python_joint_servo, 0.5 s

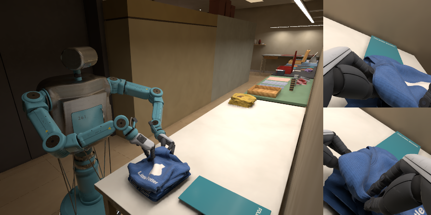R joints 73 9 -59 82 36 -74 56, 614 37 884, -4 27 -96, 99 14 0, 1, tips 15 36 126, 22 52 126, 1 53 126. L joints 83 43 -102 93 160 26 -1, 649 101 866, 34 -85 -41, -93 -37 0, 0, tips 13 -45 125, 22 -48 125, 6 -52 126. Torso joints 230. Base. Camera 1148 -517 1413, -60 73 -34, 77 63 -1
right.servo_j([1.270, 0.159, -1.037, 1.426, 0.636, -1.288, 0.985])
right.gripper.move(0.001)
right.move_thumb(0.015, 0.036, 0.126)
right.move_index(0.022, 0.052, 0.126)
right.move_middle(0.001, 0.053, 0.126)
left.servo_j([1.455, 0.746, -1.786, 1.632, 2.789, 0.445, -0.017])
left.gripper.move(0.000)
left.move_thumb(0.013, -0.045, 0.125)
left.move_index(0.022, -0.048, 0.125)
left.move_middle(0.006, -0.052, 0.126)
torso.move(0.230)
base.move(0.000, 0.000, 0.000)

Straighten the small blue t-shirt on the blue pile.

right.gripper.move(0.000)
right.move_thumb(0.019, 0.075, 0.107)
right.move_index(0.018, 0.027, 0.113)
right.move_middle(0.005, 0.040, 0.119)
left.gripper.move(0.017)
left.move_thumb(0.016, -0.030, 0.124)
left.move_index(0.022, -0.062, 0.126)
left.move_middle(0.004, -0.063, 0.125)
